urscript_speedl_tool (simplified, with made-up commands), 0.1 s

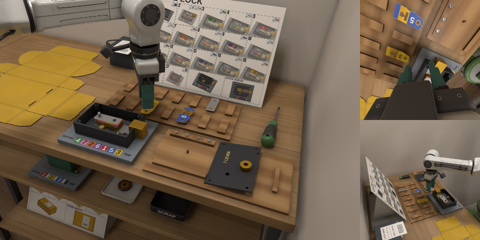R -72 426 660, 0 100 -1, 25 -1 -97, 43. Base. Camera 1368, 2 60 80, 100 -4 0

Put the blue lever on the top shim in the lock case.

speedl(in_tool([0.213, -0.003, -0.001, 0.03, 0.01, -1.59]), a=5)
rq_move(139)
set_base([0.000, 0.000, 0.00])
